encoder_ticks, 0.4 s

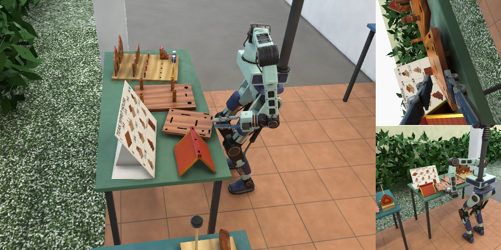R joints -75 76 14 105 -83 90 -88, 293 307 795, 92 -30 -24, -23 7 -97, 30. Torso joints 374. Base. Camera 702 1646 1903, -14 -76 -63, -99 15 4
1191,2916,2211,3245,1101,3071,1050,30,374,0,0,2048

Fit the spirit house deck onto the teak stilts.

1209,2938,2183,3239,1064,3042,1062,29,374,0,0,2048
